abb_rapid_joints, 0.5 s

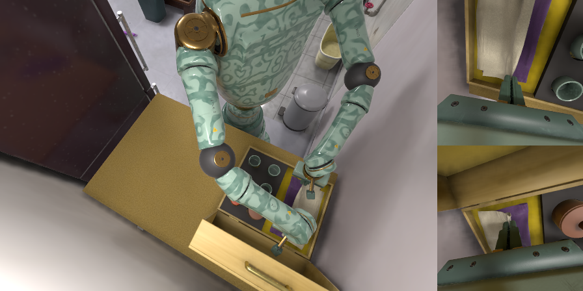R joints 75 25 -96 52 -115 71 -111, 590 -228 69, 10 7 -99, -86 -49 -12, 2. L joints 72 -9 -101 53 93 -86 33, 489 -56 69, 13 7 -99, -86 -48 -14, 2. Torso joints 409. Base. Camera 470 -419 880, -33 18 -93, 52 85 -2
T_ROB_R: MoveAbsJ [74.5,24.9,-96.4,52.1,-114.6,71.3,-110.5], vmax, fine, tool0;
T_ROB_R: g_MoveTo 2.5;
T_ROB_L: MoveAbsJ [72.4,-8.7,-100.8,52.9,93.0,-86.0,32.9], vmax, fine, tool0;
T_ROB_L: g_MoveTo 2.4;
Set_torso [408.9];
Set_base [0.0,0.0,0.0];

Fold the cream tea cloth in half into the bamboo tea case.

T_ROB_R: MoveAbsJ [72.5,22.6,-99.5,47.0,-113.7,75.7,-114.4], vmax, fine, tool0;
T_ROB_R: g_MoveTo 20.4;
T_ROB_L: MoveAbsJ [67.3,-11.2,-98.7,47.1,94.8,-83.2,27.1], vmax, fine, tool0;
T_ROB_L: g_MoveTo 20.4;
Set_base [0.0,-0.1,0.0];
